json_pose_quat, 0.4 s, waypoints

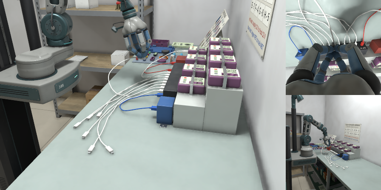R 440 228 963, 33 -5 -94, 76 61 23, 2, tips 0 -12 157, 16 0 158, 0 9 157, -10 0 158. Base. Camera 743 -795 1276, -26 86 -44, 96 28 -1
{"arm": {"position": [0.440, 0.228, 0.963], "rotation": [0.160, 0.440, 0.882, 0.053], "gripper": 0.002, "thumb": [0.000, -0.012, 0.157], "index": [0.016, 0.000, 0.158], "middle": [0.000, 0.009, 0.157], "ring": [-0.010, 0.000, 0.158]}, "base": [0.000, 0.000, 0.000]}

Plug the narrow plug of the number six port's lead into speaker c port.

{"arm": {"position": [0.497, 0.302, 0.972], "rotation": [0.106, 0.395, 0.912, 0.042], "gripper": 0.000, "thumb": [0.000, -0.005, 0.154], "index": [0.006, 0.000, 0.153], "middle": [0.000, 0.001, 0.153], "ring": [0.001, 0.000, 0.152]}}
